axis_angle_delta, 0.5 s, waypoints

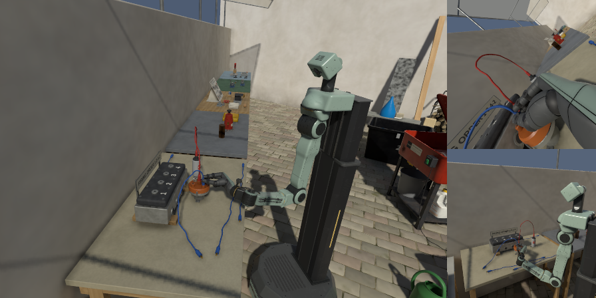R 617 -89 140, 96 -28 0, -28 -96 8, 5, tips 21 38 150, 31 59 150, 9 65 153, -14 51 67. Base. Camera 887 1122 870, -26 -88 -40, -96 27 4

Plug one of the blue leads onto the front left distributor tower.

position: 0.3 0.1 0.0; rotation: -0.03 0.56 0.83 0.2; gripper: 0.0; thumb: 0.0 1.8 -0.5; index: -0.3 -0.8 -0.3; middle: -0.2 -1.3 -0.6
base: 0.1 0.0 0.0
